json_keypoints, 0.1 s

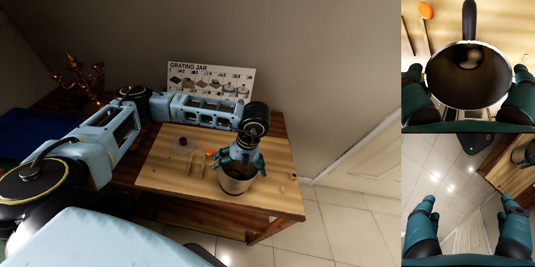R 365 -300 480, 0 0 -100, 48 88 0, 112, tips 19 -66 131, 19 66 131, -19 66 131, -19 -66 131. L 415 82 134, -1 0 -100, 41 -91 -1, 112, tips 19 83 121, 19 -82 121, -19 -82 121, -19 82 121. Base. Head 33 49. Camera 119 41 617, 55 36 -75, 54 -84 0
{"right": {"points": [364.9, -299.6, 600.3, 333.7, -357.4, 480.2, 397.0, -241.9, 480.3], "thumb": [18.6, -65.9, 131.2], "index": [18.6, 65.7, 131.2], "middle": [-18.6, 65.8, 131.2], "ring": [-18.6, -65.7, 131.2]}, "left": {"points": [416.6, 81.6, 253.8, 442.7, 21.9, 133.4, 388.3, 141.9, 134.2], "thumb": [18.5, 82.7, 121.0], "index": [18.6, -82.4, 121.1], "middle": [-18.6, -82.4, 121.1], "ring": [-18.6, 82.1, 121.2]}, "base": [0.0, 0.0, 0.000], "head": [0.573, 0.851]}

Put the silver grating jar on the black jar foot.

{"right": {"points": [365.0, -299.6, 600.3, 333.6, -357.4, 480.3, 396.9, -242.0, 480.3], "middle": [-18.6, 65.7, 131.2]}, "left": {"points": [416.2, 82.6, 243.3, 442.5, 22.8, 123.0, 388.1, 142.7, 123.5]}, "base": [0.1, -0.2, 0.000]}
